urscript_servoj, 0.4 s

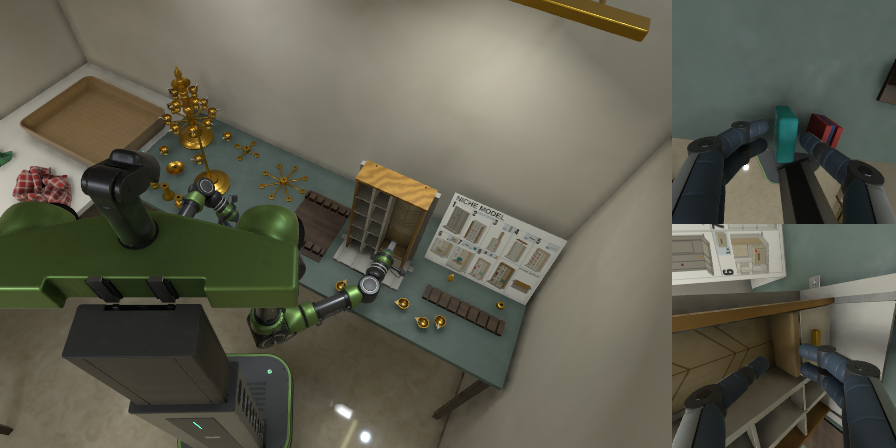R joints 66 -12 100 92 -36 88, 394 -606 940, 67 -38 -64, -55 33 -77, 33, tips 0 -25 145, 12 24 147, -12 24 147. L joints -16 23 63 48 -92 83, 545 -15 849, -5 -14 -99, -36 -92 15, 34, tips 0 26 145, 12 -25 147, -12 -25 146. Torso joints 709. Base. Camera -377 -296 2276, 56 -7 -83, -3 -100 6
servoj([1.1497, -0.2031, 1.7492, 1.6144, -0.6252, 1.5288]) # right
rq_move(189) # right
set_thumb([0.000, -0.025, 0.145]) # right
set_index([0.012, 0.024, 0.147]) # right
set_middle([-0.012, 0.024, 0.147]) # right
servoj([-0.2713, 0.3982, 1.1081, 0.8399, -1.6019, 1.4545]) # left
rq_move(187) # left
set_thumb([0.000, 0.026, 0.145]) # left
set_index([0.012, -0.025, 0.147]) # left
set_middle([-0.012, -0.025, 0.146]) # left
set_torso([0.709])
set_base([0.000, 0.000, 0.0000])

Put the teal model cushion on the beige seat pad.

rq_move(188) # right
set_thumb([0.000, -0.025, 0.146]) # right
set_middle([-0.012, 0.026, 0.147]) # right
servoj([-0.2710, 0.4000, 1.0985, 0.8394, -1.5954, 1.4470]) # left
set_base([0.000, 0.000, 0.0001])
